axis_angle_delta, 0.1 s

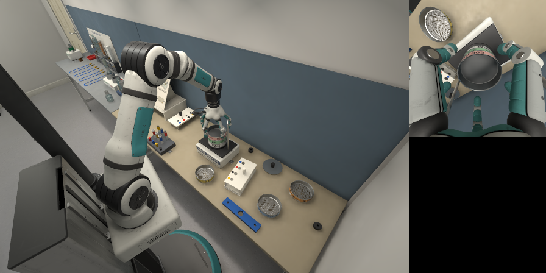R 545 263 1007, 0 0 -100, 98 21 0, 124, tips 0 -71 147, 66 -22 147, 41 57 147, -42 56 147, -66 -22 147. Base. Camera 139 -397 1696, 33 64 -69, 85 -53 -9

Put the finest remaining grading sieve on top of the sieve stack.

position: -3.2 -0.7 0.9; rotation: -0.41 0.89 0.20 0.1; gripper: 13.4; thumb: 0.0 -0.5 0.0; index: 0.5 -0.2 0.0; middle: 0.3 0.4 0.0; ring: -0.2 0.5 0.0; little: -0.5 -0.1 0.0
base: 0.0 0.0 0.0
